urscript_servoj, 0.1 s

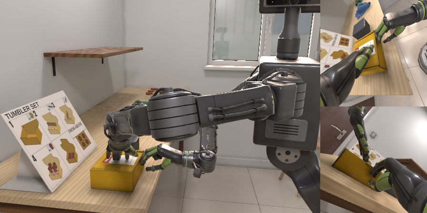R joints 52 15 -110 100 -47 -90 108, 463 48 42, 81 16 -56, 55 11 83, 13, tips 15 32 124, 24 61 125, 6 59 124, -10 40 66, -21 40 59. L joints 90 53 -107 98 99 -42 -24, 485 189 69, -2 8 -100, -45 89 8, 29, tips 56 -104 74, 27 -143 97, -5 -152 102, -18 -143 98, -40 -123 85. Torso joints 408. Base. Camera 103 972 507, 31 -92 -24, -95 -32 1
servoj([0.9108, 0.2578, -1.9281, 1.7498, -0.8178, -1.5659, 1.8895]) # right
rq_move(220) # right
set_thumb([0.015, 0.032, 0.124]) # right
set_index([0.024, 0.061, 0.125]) # right
set_middle([0.006, 0.059, 0.124]) # right
set_ring([-0.010, 0.040, 0.066]) # right
set_little([-0.021, 0.040, 0.059]) # right
servoj([1.5683, 0.9200, -1.8705, 1.7191, 1.7356, -0.7382, -0.4172]) # left
rq_move(178) # left
set_thumb([0.056, -0.104, 0.074]) # left
set_index([0.027, -0.143, 0.097]) # left
set_middle([-0.005, -0.152, 0.102]) # left
set_ring([-0.018, -0.143, 0.098]) # left
set_little([-0.040, -0.123, 0.085]) # left
set_torso([0.408])
set_base([0.000, 0.000, 0.0000])

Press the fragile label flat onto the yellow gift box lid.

servoj([0.9131, 0.2572, -1.9242, 1.7449, -0.8089, -1.5591, 1.8896]) # right
rq_move(217) # right
set_index([0.024, 0.062, 0.125]) # right
set_middle([0.006, 0.062, 0.125]) # right
servoj([1.5753, 0.9299, -1.8958, 1.7804, 1.6882, -0.7644, -0.3580]) # left
rq_move(219) # left
set_thumb([0.056, -0.103, 0.074]) # left
set_index([0.027, -0.142, 0.097]) # left
set_middle([0.007, -0.139, 0.115]) # left
set_ring([-0.018, -0.143, 0.099]) # left
set_little([-0.040, -0.122, 0.086]) # left
set_base([0.000, 0.000, -0.0002])
